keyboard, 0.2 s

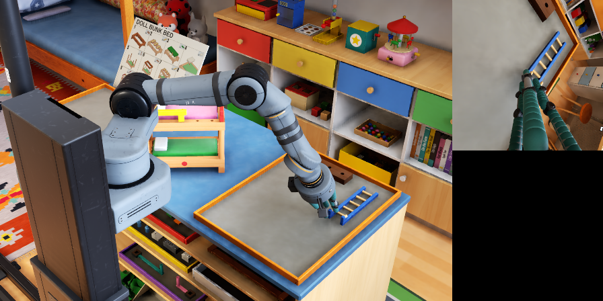R 303 1060 1293, 37 85 38, 59 -53 61, 23. Base. Camera 1106, 0 55 83, 100 -1 0

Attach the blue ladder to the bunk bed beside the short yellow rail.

> a1 f9
